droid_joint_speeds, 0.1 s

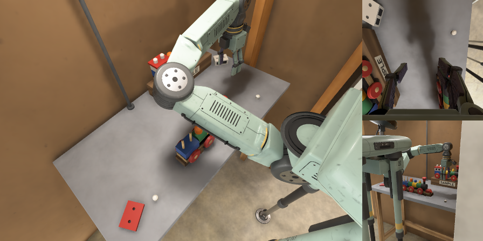R joints -26 112 74 106 63 98 14, 595 -235 157, -1 0 -100, -99 16 1, 72. Torso joints 612. Base. Camera 262 329 667, 46 -38 -81, -72 -69 -9

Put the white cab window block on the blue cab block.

[0.64, -0.19, 0.38, -0.74, 0.37, -0.02, 0.82, 0.40, 0.000, 0.000, 0.000, 0.00]
